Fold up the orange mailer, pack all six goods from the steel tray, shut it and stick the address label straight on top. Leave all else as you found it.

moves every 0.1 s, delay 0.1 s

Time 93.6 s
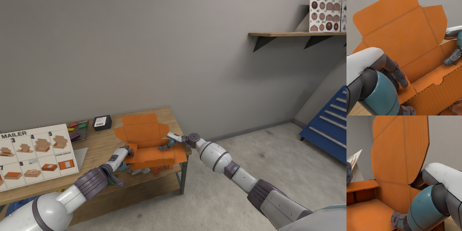C537 R478669385421557477443446562027t533540651i530589655m506586655e598640292 L440654347513594533496534406046t521474653i529411654m505404654e355614218 E485537

L503508506484504505500e498488536
L503509506484502505500
L501511505484500503500
L499513503484496502500
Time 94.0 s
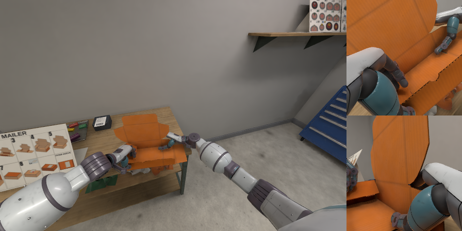C537 R478669385421557477443446562027t533540651i530589655m506586655e598640292 L441657348507599511490511401047t521474653i529411654m506403655e355610232 E485537

L498511502487494501500
L499506502
L499503502497499500500
L499502501
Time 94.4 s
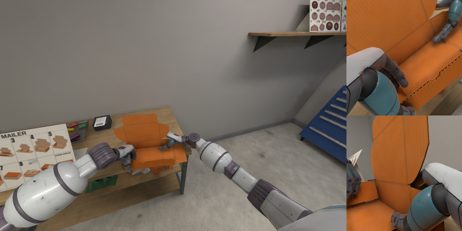C537 R478669385421557477443447562027t533540651i530589655m506586655e598640292 L441660347505600497495497400047t521474653i529411654m506403655e358611237 E485537

hold
hold
L499503502t500499500m500499500
L499505503500501500500t500506501i500493501m500495500
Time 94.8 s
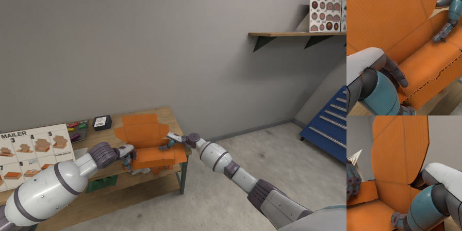C537 R478669385421558477443446562027t533540651i530589655m506586655e598640292 L441660347505600496495497400047t521474653i529411654m506403655e358611237 E485537

L498506504t500516501i500483501m500488500
L498506505500502500500t500521500i500478500m500487500
L498505504m500487500
L498505504499501500500m500491500
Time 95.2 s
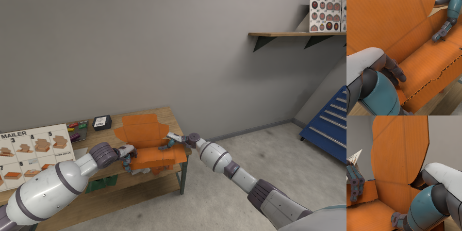C537 R478669385421558477443447562027t533540651i530589655m506586655e599640292 L440662349505600497492497400084t521494654i530389655m506390655e358611237 E485537

L499505504499501499500m499493500
L499505504500502499500
L498505504
L498505503499501500500
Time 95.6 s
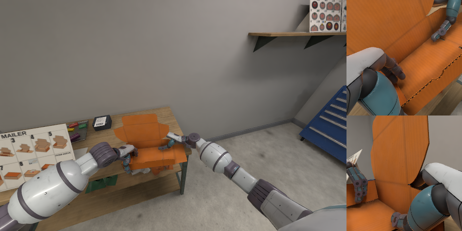C537 R478669385421558477443447562027t533540651i530589655m506586655e598640292 L440663350506600496490497401091t521497654i530387655m506384654e358611238 E485537

L499506504499501500500m499500500
L499506504500501500500m499501500
L499505503500501499500m499502500
L498506503499503499500m500503500
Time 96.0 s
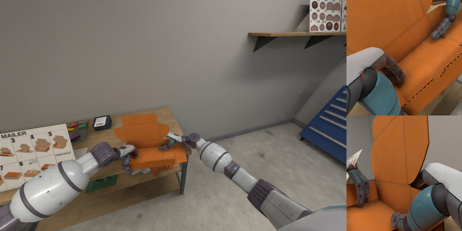C537 R478669385421558477443447562027t533540651i530589655m506586655e598640292 L439665351506600496487497401091t522497654i530387655m505384654e358612238 E485537

L496512503500508497500t500497500i500503500m500501500
L494517503501512494500t500491500i500506500m500502500
L494515501501508495500t500487501i500508501m500503501
Lt499494500i500503500m500499501
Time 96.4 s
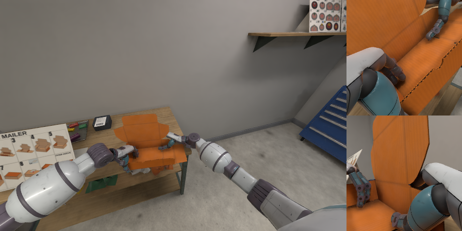C537 R478669386421558477443446562027t533540651i530589655m506586655e598640292 L438667353510599499476501403082t523493654i529393655m506388653e356610236 E485537

L498512501497501499500t498498500i500499500m500498502
Lt498501500i500496500
Lt498502500i500496500m500497502
R499508500501500499500t490487502m500501500 Lt498502500i500497500
